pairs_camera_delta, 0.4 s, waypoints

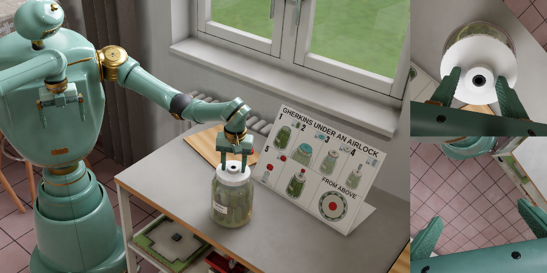R -460 -52 1565, 0 82 57, 94 -19 28, 110. L 92 99 1551, 0 82 57, -98 -11 16, 52. Base. Camera 1177, 0 -82 -57

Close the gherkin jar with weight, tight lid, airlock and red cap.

R: position x=+0 y=+0 z=+0 | L: position x=+0 y=-4 z=-3 rotation rx=-0.4 ry=-15.7 rz=-10.9 | base forward=+0 left=+0 turn_left=+0.0
